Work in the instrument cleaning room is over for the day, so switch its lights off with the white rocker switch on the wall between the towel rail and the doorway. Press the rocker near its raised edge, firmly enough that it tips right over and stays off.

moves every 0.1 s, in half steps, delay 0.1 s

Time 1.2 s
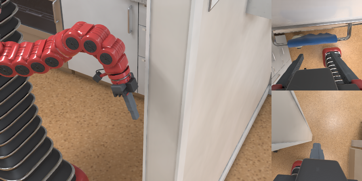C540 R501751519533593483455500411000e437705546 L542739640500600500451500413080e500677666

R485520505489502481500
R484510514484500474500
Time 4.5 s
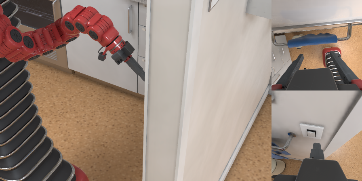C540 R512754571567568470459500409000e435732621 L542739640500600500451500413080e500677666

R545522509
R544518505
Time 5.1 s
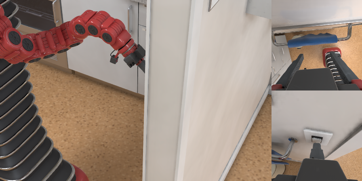C540 R522758573566568470458500409000e439735617 L542739640500600500451500413080e500677666

R511498491
R508498492
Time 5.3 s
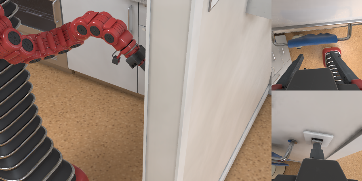C540 R524758572566568470459500409000e440735615 L542739640500600500451500413080e500677666

hold
R501498497
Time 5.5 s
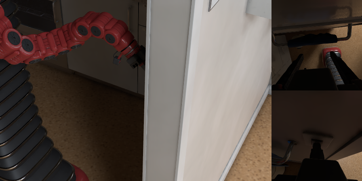C540 R524758571567568470459500409000e441735614 L542739640500600500451500413080e500677666

hold
hold
R484494507
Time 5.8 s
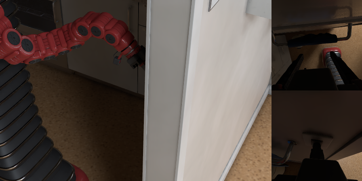C540 R524758571567568470459500409000e441735614 L542739640500600500451500413080e500677666

R466490517500498500540
R442476532500500500540
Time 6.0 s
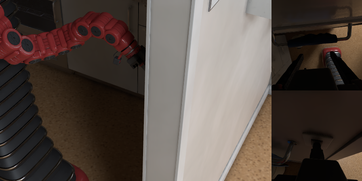C540 R524758571567568470459500409000e441735614 L542739640500600500451500413080e500677666

R424462542498500501540 L494496501
R415448550498500501540
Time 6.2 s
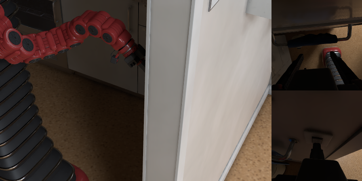C540 R521757573567568471459501409000e438734618 L542739640500600500451500413080e500677666

R413440551498500501540
R420442546501502502540
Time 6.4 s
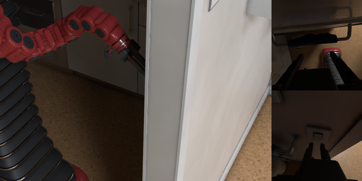C540 R516754576567568470459500409020e435733624 L542739640500600500451500413080e500677666

R430448539501502502538e472458560 Le501498497
R447460530e475458548
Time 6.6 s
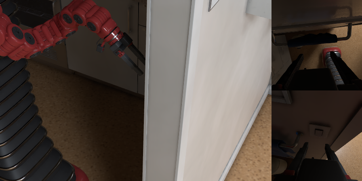C540 R508748581568567470460500409056e432730629 L542739640500600500451500413080e500677666

R463470520e477460538
R476482510
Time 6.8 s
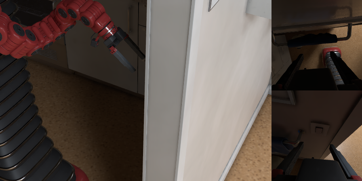C540 R503745583567568471459501409080e430727634 L542739640500600500451500413080e500677666

hold
hold
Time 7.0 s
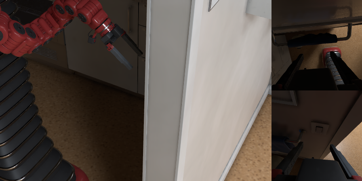C540 R501743584567568470459501409080e428724636 L542739640500600500451500413080e500676666

hold
hold
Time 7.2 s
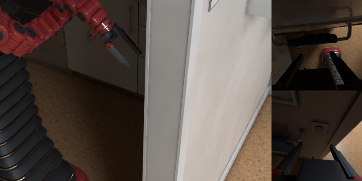C540 R501743585567568470459500409080e428723636 L542739640500600500451500413080e500676666

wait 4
R497496499
hold
hold
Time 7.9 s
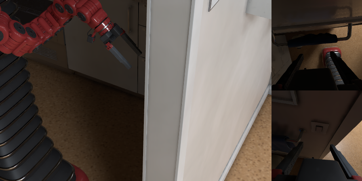C540 R501743585567568470459500409080e428723636 L542739640500600500451500413080e500677666

hold
hold
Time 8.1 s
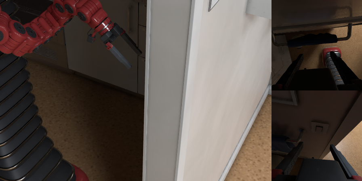C540 R501743585567568470459500409080e428723636 L542739640500600500451500413080e500677666

hold
hold
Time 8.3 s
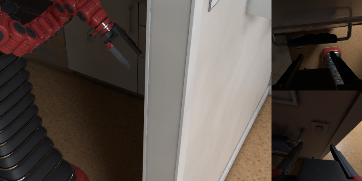C540 R501743585567568470459500409080e428723636 L542739640500600500451500413080e500677666

hold
hold
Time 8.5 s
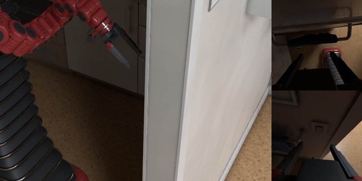C540 R501743585567568470459500409080e428723636 L542739640500600500451500413080e500677666

done
